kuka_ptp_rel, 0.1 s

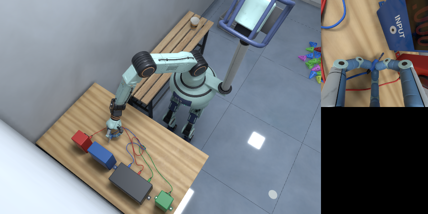R joints 29 50 101 -79 -22 107, 563 -231 52, 55 7 -83, 53 -80 28, 10, tips 0 -16 132, 9 5 131, -11 8 133. Torso joints 309. Base. Camera 861 333 1551, -39 -25 -89, -57 82 2

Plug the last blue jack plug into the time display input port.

PTP_REL {A1 0.07, A2 -0.34, A3 1.40, A4 4.35, A5 -1.26, A6 -3.45}
GRIP(0.3)
SET_middle({middle_x 0.3, middle_y -1.0, middle_z -0.6})
